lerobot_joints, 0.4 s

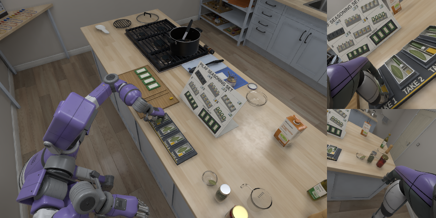R joints 155 72 -76 122 -85 100 -131, 414 -270 1170, 0 0 -100, 100 0 0, 96, tips 15 -12 123, 21 106 124, 4 106 125, -13 107 122. L joints 117 70 -81 123 57 -88 77, 503 292 955, -2 0 -100, -91 -41 2, 14, tips 15 -27 124, 15 -69 126, 7 -44 66, -10 -41 60. Torso joints 366. Base. Camera 539 -464 1953, 0 66 -75, 100 0 0
{"right_j1.pos": 154.7, "right_j2.pos": 72.4, "right_j3.pos": -76.4, "right_j4.pos": 121.6, "right_j5.pos": -85.4, "right_j6.pos": 99.5, "right_j7.pos": -130.6, "right_grip.pos": 100, "right_thumb_x.pos": 14.9, "right_thumb_y.pos": -12.0, "right_thumb_z.pos": 123.1, "right_index_x.pos": 21.1, "right_index_y.pos": 105.6, "right_index_z.pos": 124.2, "right_middle_x.pos": 3.9, "right_middle_y.pos": 106.3, "right_middle_z.pos": 125.3, "right_ring_x.pos": -12.5, "right_ring_y.pos": 106.7, "right_ring_z.pos": 121.6, "left_j1.pos": 117.1, "left_j2.pos": 69.7, "left_j3.pos": -80.7, "left_j4.pos": 123.3, "left_j5.pos": 56.9, "left_j6.pos": -87.8, "left_j7.pos": 76.8, "left_grip.pos": 14, "left_thumb_x.pos": 15.3, "left_thumb_y.pos": -27.2, "left_thumb_z.pos": 123.9, "left_index_x.pos": 14.8, "left_index_y.pos": -68.5, "left_index_z.pos": 125.5, "left_middle_x.pos": 6.8, "left_middle_y.pos": -43.6, "left_middle_z.pos": 66.2, "left_ring_x.pos": -9.6, "left_ring_y.pos": -41.3, "left_ring_z.pos": 59.5, "t1.pos": 365.9, "forward.pos": 0.0, "left.pos": 0.0, "turn_left.pos": 0.0}

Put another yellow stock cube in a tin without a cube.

{"right_j1.pos": 154.7, "right_j2.pos": 72.4, "right_j3.pos": -76.4, "right_j4.pos": 121.6, "right_j5.pos": -85.4, "right_j6.pos": 99.5, "right_j7.pos": -130.5, "right_grip.pos": 100, "right_thumb_x.pos": 14.9, "right_thumb_y.pos": -12.0, "right_thumb_z.pos": 123.1, "right_index_x.pos": 21.1, "right_index_y.pos": 105.6, "right_index_z.pos": 124.3, "right_middle_x.pos": 3.9, "right_middle_y.pos": 106.3, "right_middle_z.pos": 125.3, "right_ring_x.pos": -12.6, "right_ring_y.pos": 106.7, "right_ring_z.pos": 121.6, "left_j1.pos": 117.4, "left_j2.pos": 71.5, "left_j3.pos": -79.8, "left_j4.pos": 122.3, "left_j5.pos": 57.3, "left_j6.pos": -88.2, "left_j7.pos": 76.2, "left_grip.pos": 8, "left_thumb_x.pos": 15.2, "left_thumb_y.pos": -31.6, "left_thumb_z.pos": 122.9, "left_index_x.pos": 15.8, "left_index_y.pos": -61.9, "left_index_z.pos": 123.5, "left_middle_x.pos": 5.8, "left_middle_y.pos": -43.6, "left_middle_z.pos": 71.2, "left_ring_x.pos": -9.6, "left_ring_y.pos": -40.3, "left_ring_z.pos": 63.5, "t1.pos": 365.9, "forward.pos": -0.1, "left.pos": 0.0, "turn_left.pos": 0.0}
